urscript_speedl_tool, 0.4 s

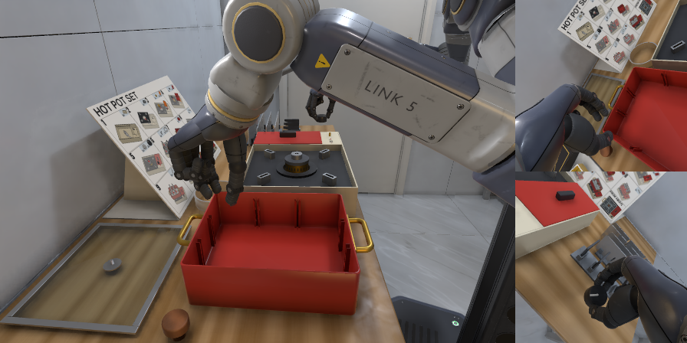R 214 308 1082, 0 100 0, -99 0 -16, 29, tips 14 25 124, 24 69 125, 6 68 125, -10 43 56, -22 42 51. L -62 207 372, 0 100 0, 75 0 -66, 24, tips 15 -27 124, 24 -66 125, 7 -66 125, -10 -40 66, -21 -39 60. Base. Camera 399, -2 43 90, 100 5 0

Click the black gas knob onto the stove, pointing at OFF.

speedl(in_tool([0.166, 0.037, -0.048, 0.01, -0.01, 0.68]), a=5) # right
rq_move(216) # right
set_thumb([0.000, 0.000, 0.000]) # right
set_index([0.000, 0.000, 0.000]) # right
set_middle([0.000, 0.000, 0.000]) # right
set_ring([0.000, 0.000, 0.000]) # right
set_little([0.000, 0.000, 0.000]) # right
speedl(in_tool([-0.001, 0.000, 0.001, 0.00, 0.00, 0.00]), a=5) # left
rq_move(190) # left
set_thumb([0.000, 0.000, 0.000]) # left
set_index([0.000, 0.000, 0.000]) # left
set_middle([0.000, 0.000, 0.000]) # left
set_ring([0.000, 0.000, 0.000]) # left
set_little([0.000, 0.000, 0.000]) # left
set_base([0.000, 0.000, 0.000])
